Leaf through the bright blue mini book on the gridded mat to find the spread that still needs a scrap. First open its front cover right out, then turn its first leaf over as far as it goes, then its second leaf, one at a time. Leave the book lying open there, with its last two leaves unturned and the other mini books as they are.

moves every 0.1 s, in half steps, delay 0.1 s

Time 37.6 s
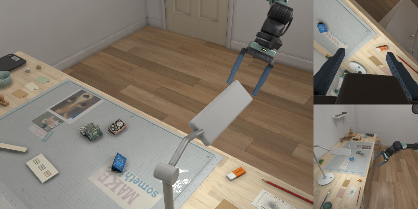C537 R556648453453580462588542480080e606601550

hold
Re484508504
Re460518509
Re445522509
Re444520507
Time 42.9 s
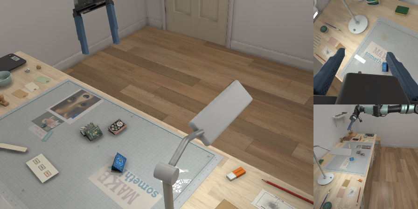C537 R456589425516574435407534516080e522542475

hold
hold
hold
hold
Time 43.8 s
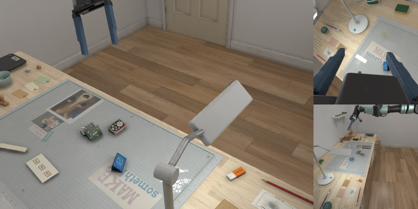C537 R456591425516574435408534517080e521543476

R500532500e500532500
R500540500e500538500
R500546500e500544500
R500548500e500544500
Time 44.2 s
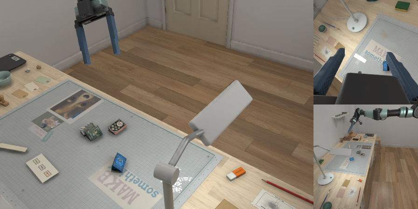C537 R456598425516574435408534517080e521551476

R500546500e500542500
R500540500e500540500
R500538500e500540500
R500538500e500540500
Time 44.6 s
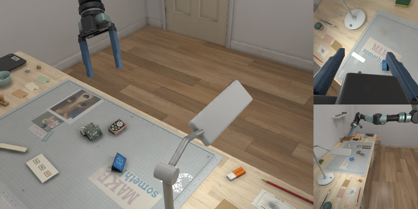C537 R456608425516574435408534517080e521560476

R500540500e500538500
R500536500e500534500
R500534500e500534500
R500534500e500536500
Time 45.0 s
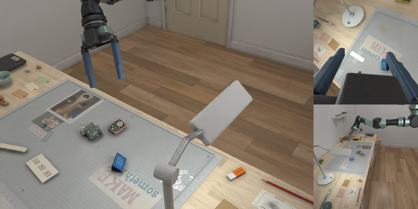C537 R456617425516574435408534517080e521568476

R500536500e500536500
R500534500e500534500
R500536500e500534500
R500534500e500534500
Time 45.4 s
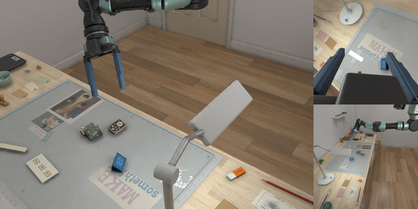C537 R456625425516574435408534517080e521578476

R500534500e500534500
R500532500e500532500
R500528500e500530500
R500528500e500530500
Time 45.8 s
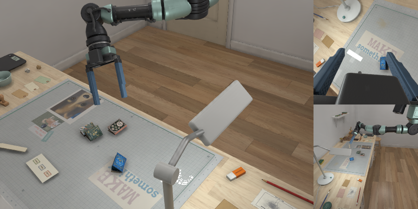C537 R456632425516574435408534517080e521584476

R500530500e500530500
R500532500e500530500
R500532500e500530500
R500530500e500530500
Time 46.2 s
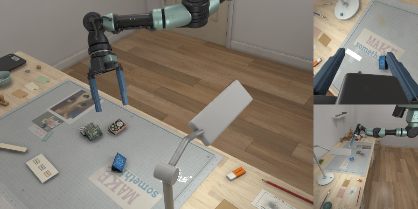C537 R456638425516574435408534517080e521590476

R500530500e500530500
R500526500e498528499
R500532500e500534500
R500534500e500534500
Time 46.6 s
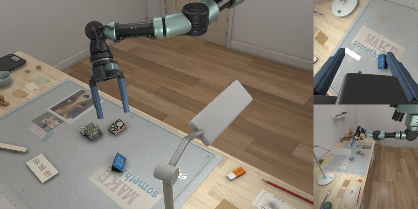C537 R456645425516574435408534517080e521597476

R500532500e500530500
R500528500e500530500
R500532500e500532500
R500532500e498530499
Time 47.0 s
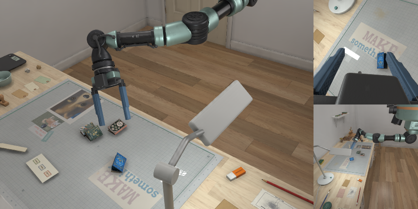C537 R456653425516574435408534517080e521606476

R500538500e500536500
R500536500e500538500
R500532500e500534500
R500532500e500532500
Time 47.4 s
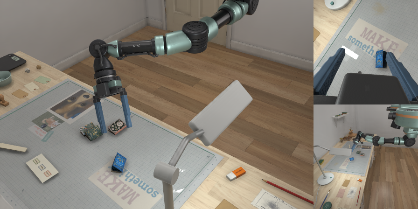C537 R456660425516574435408534517080e521612476

R500532500e500532500
R500532500e500532500
R500530500e500532500
R500532500e500532500
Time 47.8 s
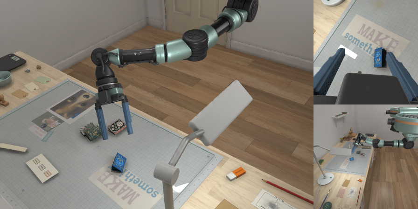C537 R456668425516574435408534517080e521621476

R500534500e500532500
R500532500e500532500
R500530500e500532500
R500528500e501530498
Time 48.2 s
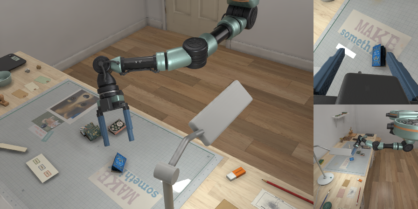C537 R456674425516574435408534517080e521626476

R500522500e501528498
R500514500e500522500
R500506500e502510501
hold
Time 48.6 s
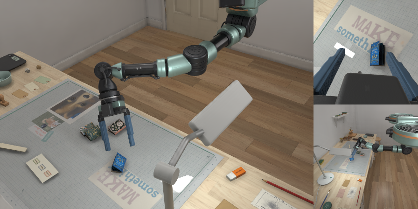C537 R456679425516574435408534517080e521632476

hold
R501504498
R502516486500498500500
R505528476500496500500
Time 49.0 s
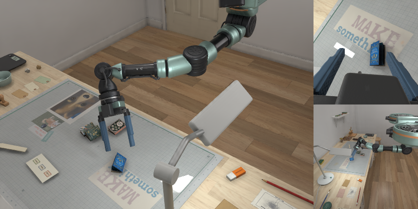C537 R456679425516574435408534517080e521632476

R506528479
R510518486
R515508492
R518502495
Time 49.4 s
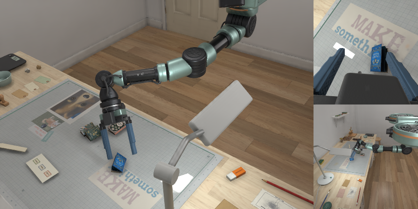C537 R458684421517574435407534515080e521634476

R524492494501500498500
R528484496499500496500
R530486496498500493500
R531498494498500491500e516484486
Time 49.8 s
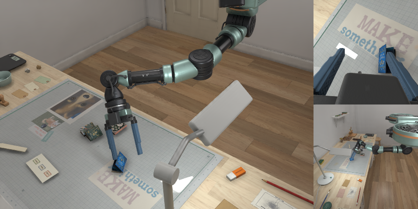C537 R463683419518574435408536515080e526634472

R529508494500500492500
R524512496500500492500
R519518499498500491500
R511520499498500493500
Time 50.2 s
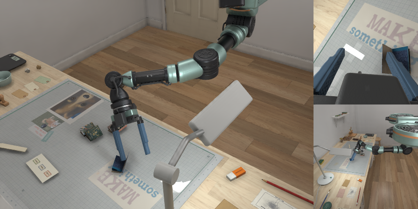C537 R470684418523572434411542515080e530633469

R507516498499500496500
R502512499
R500510500501500498500
R498508501
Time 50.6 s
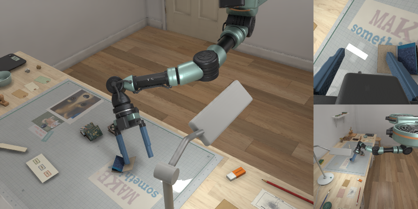C537 R471687418525570433412545515080e529634470

R498506501
R498504499
R498504499
R496500501
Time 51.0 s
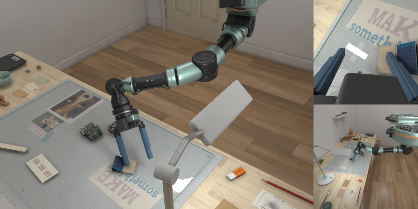C537 R470688418525570434412545515080e529635470

R491490502499500502500
R484478504501500504500
R469472506502500509500
R452474507501500511500
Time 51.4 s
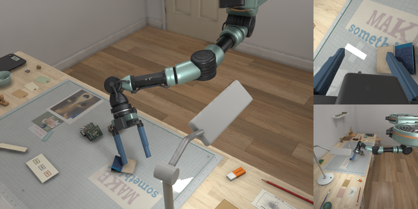C537 R468685419523571434411543515080e526633472

R443490509503500511500
R443506511503500511500
R463516506500500508500
R487518503
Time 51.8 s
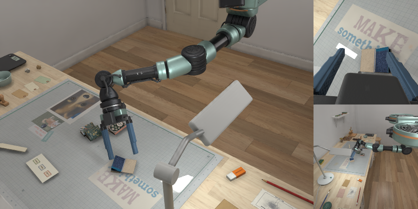C537 R457684420518574435408536515080e519632478

R498512499499500502500
hold
hold
R507502498
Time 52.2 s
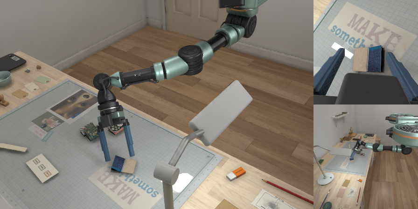C537 R455686421517574435407534515080e518633479

R512504495
R512504495
R509502498
R509494498
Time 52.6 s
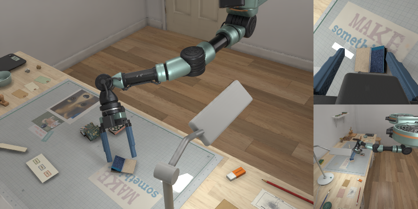C537 R457687420517574435407534515080e520633477

R511486499
R515482498
R519484497
R522488496
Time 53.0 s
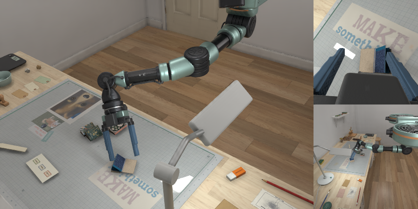C537 R460684420517574435407534515080e523632474

R524492494
R528498496
R528502496
R526508495
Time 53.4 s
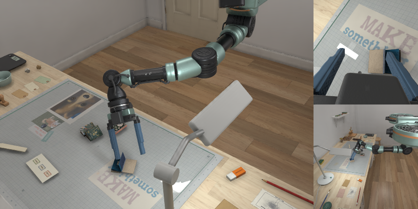C537 R465683419517574435407534515080e529631470

R522514496e524514488
R517514499
R513512499
R505506497
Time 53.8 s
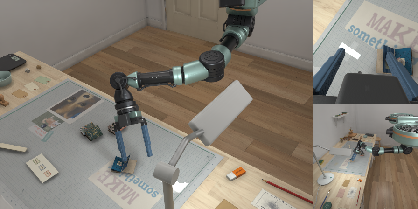C537 R470685418517574435407534515080e534633467

R501500498
R491486502
R480474505
R460482508
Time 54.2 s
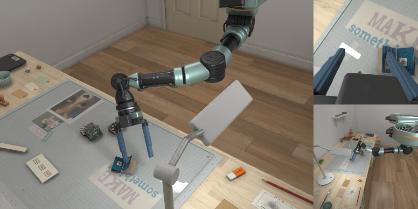C537 R470685418517574435407534515080e534633467

R445500509
R441514510
R448522508
R469522506
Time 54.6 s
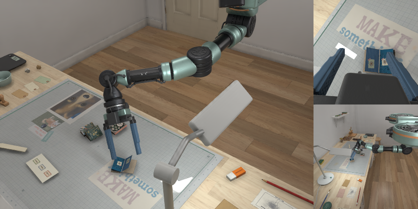C537 R460684420517574435407535515080e523632474

R489520503
R496512499
hold
hold
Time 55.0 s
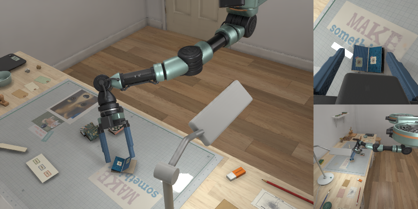C537 R455688420517574435407535515080e517634479

hold
R506502500
R513506499
R513504497
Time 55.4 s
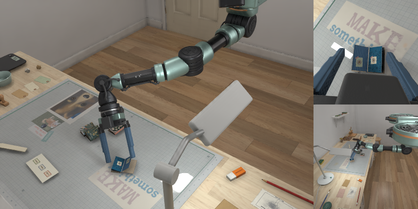C537 R456688420517574435407534515080e518634479

R509500498
R509494498
R509488498
R513482497
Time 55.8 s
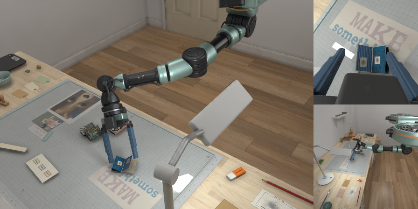C537 R458687420517574435407534515080e521634476

R518480497
R522484496
R526490497
R528498496
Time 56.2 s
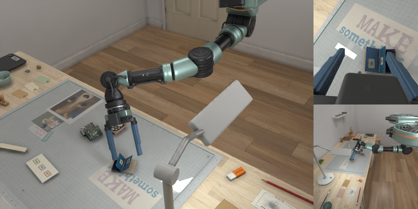C537 R463684419517574435407534515080e525632472

R526502495
R524508496
R521512498
R516514496e517514492
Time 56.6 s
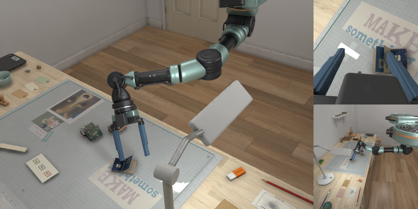C537 R468685419517574435407534515080e532632468

R511512497
hold
R502502501
hold
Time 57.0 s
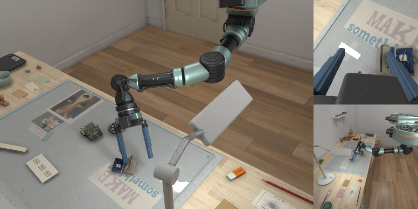C537 R470687418517574435407534515080e534634467

hold
hold
R498484501
R494466507
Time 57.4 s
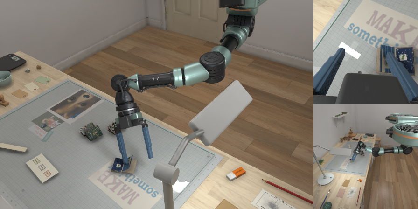C537 R470686418517574435407535515080e534634467

R482448520
R471438536
R471434544
R479438546e479456515
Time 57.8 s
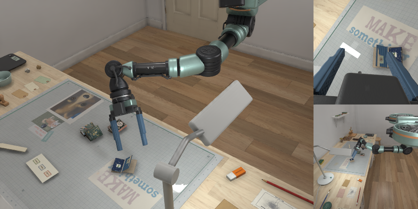C537 R466675424517574435407534515080e531629468

R486452534e488460511
R492470521e492478508
R497488510
hold
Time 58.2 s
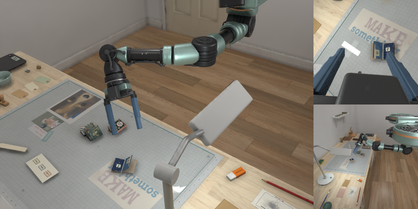C537 R463665430517574435407534515080e528621471

hold
hold
R500500500
hold
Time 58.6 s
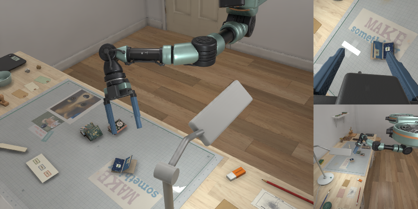C537 R463665430517574435407534515080e527621471

hold
hold
hold
hold
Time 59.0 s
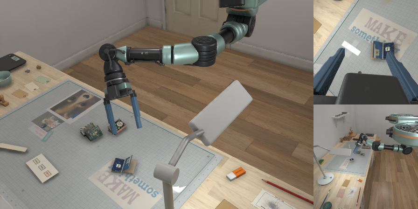C537 R463665430517574435407534515080e527621471

done
